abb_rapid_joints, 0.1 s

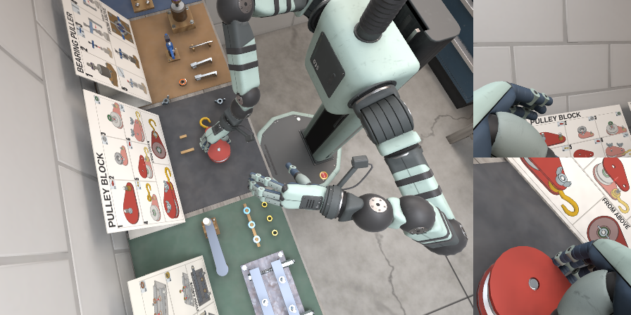R joints 113 -7 47 105 47 26 20, 477 36 34, 2 11 -99, 100 3 2, 74, tips 12 -4 104, 17 83 105, 3 80 105, -10 78 102. L joints 150 103 77 132 48 -16 -24, 405 261 405, 31 -80 -52, -91 -8 -41, 81, tips 13 10 103, 18 -89 104, 3 -89 105, -11 -90 102. Torso joints 709. Base. Camera 526 368 957, -10 -28 -95, -95 32 1
T_ROB_R: MoveAbsJ [113.3,-7.1,47.1,105.1,47.0,26.4,19.7], vmax, fine, tool0;
T_ROB_R: g_MoveTo 73.5;
T_ROB_R: Set_thumb [11.8,-4.2,104.3];
T_ROB_R: Set_index [17.0,83.3,105.4];
T_ROB_R: Set_middle [3.1,80.4,104.8];
T_ROB_R: Set_ring [-10.5,77.6,101.8];
T_ROB_L: MoveAbsJ [149.6,102.7,76.5,131.5,48.5,-15.9,-23.8], vmax, fine, tool0;
T_ROB_L: g_MoveTo 80.6;
T_ROB_L: Set_thumb [12.6,10.3,103.3];
T_ROB_L: Set_index [17.7,-89.0,104.3];
T_ROB_L: Set_middle [3.4,-89.5,105.3];
T_ROB_L: Set_ring [-10.6,-90.1,102.1];
Set_torso [708.7];
Set_base [0.0,0.0,0.0];

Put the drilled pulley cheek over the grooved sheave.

T_ROB_R: MoveAbsJ [113.5,-7.1,47.2,105.2,47.1,26.4,19.8], vmax, fine, tool0;
T_ROB_R: g_MoveTo 58.9;
T_ROB_R: Set_thumb [10.8,14.6,105.5];
T_ROB_R: Set_index [16.6,74.1,107.2];
T_ROB_R: Set_middle [3.3,74.1,104.7];
T_ROB_R: Set_ring [-10.5,74.4,102.0];
Set_base [0.0,-0.1,0.0];
